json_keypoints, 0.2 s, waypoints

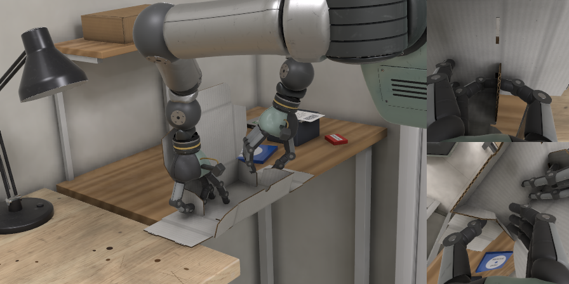R 521 -123 71, 29 20 -94, 61 71 34, 40, tips 0 -30 145, 23 28 146, 0 28 147, -23 28 147. L 581 60 10, 0 -5 -100, 4 100 -5, 0, tips 0 10 127, 23 -81 144, 0 -5 130, -23 -81 144. Base. Camera -353 1012 616, 64 -70 -32, -75 -66 -6
{"right": {"points": [486.7, -147.0, 183.6, 502.9, -144.1, 61.0, 539.6, -101.1, 81.6], "thumb": [0.0, -29.7, 144.9], "index": [23.0, 28.2, 146.5], "middle": [0.0, 28.1, 146.5], "ring": [-23.0, 27.6, 146.7]}, "left": {"points": [580.5, 66.2, 130.2, 581.1, 69.7, 9.8, 580.3, 49.7, 10.9], "thumb": [0.0, 10.2, 126.9], "index": [23.0, -80.6, 143.5], "middle": [0.0, -5.4, 129.7], "ring": [-23.0, -80.7, 143.5]}, "base": [0.0, 0.0, 0.000]}

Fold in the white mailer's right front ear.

{"right": {"points": [489.9, -122.5, 182.8, 499.3, -125.8, 59.6, 530.4, -78.1, 74.8], "thumb": [0.0, -28.6, 144.3], "index": [23.0, 28.9, 146.7], "middle": [0.0, 27.5, 146.8], "ring": [-23.0, 27.9, 146.7]}, "left": {"points": [580.6, 65.1, 119.3, 580.1, 70.4, -1.0, 579.2, 50.5, -0.3], "thumb": [0.0, -4.9, 118.1], "index": [23.0, -78.0, 144.8], "middle": [0.0, 19.3, 110.2], "ring": [-23.0, -78.1, 144.7]}}
